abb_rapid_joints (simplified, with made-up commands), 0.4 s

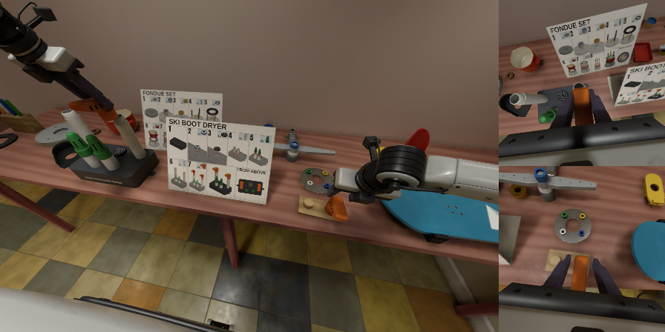R joints 93 49 -105 115 -119 71 78, 511 -209 103, 42 -3 -91, -8 -100 0, 54. L joints 93 67 -63 63 -100 92 -7, 560 569 311, 42 -1 -91, -1 -100 0, 35. Torso joints 354. Base. Head 11 45. Camera 150 16 545, 69 14 -71, 19 -98 0
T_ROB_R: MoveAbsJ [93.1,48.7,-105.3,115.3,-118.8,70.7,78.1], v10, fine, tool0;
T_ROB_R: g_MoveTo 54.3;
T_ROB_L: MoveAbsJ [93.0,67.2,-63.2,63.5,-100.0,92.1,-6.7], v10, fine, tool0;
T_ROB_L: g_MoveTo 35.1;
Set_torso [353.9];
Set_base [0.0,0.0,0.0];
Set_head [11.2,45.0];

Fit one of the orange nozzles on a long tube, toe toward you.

T_ROB_R: MoveAbsJ [87.7,47.6,-107.0,113.2,-124.7,67.3,80.2], v150, fine, tool0;
T_ROB_L: MoveAbsJ [93.0,67.2,-63.2,63.4,-100.0,92.1,-6.7], v10, fine, tool0;
T_ROB_L: g_MoveTo 19.9;
Set_head [11.1,45.0];
